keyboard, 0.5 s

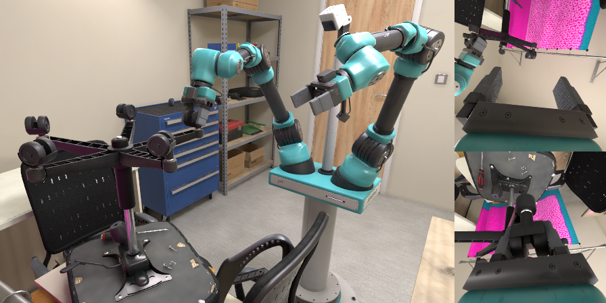R -106 203 903, -21 91 -35, 85 0 -53, 48. L 203 124 748, -87 45 -21, 23 0 -97, 94. Camera 1415, 0 32 95, 100 0 0

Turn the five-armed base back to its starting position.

R> z25
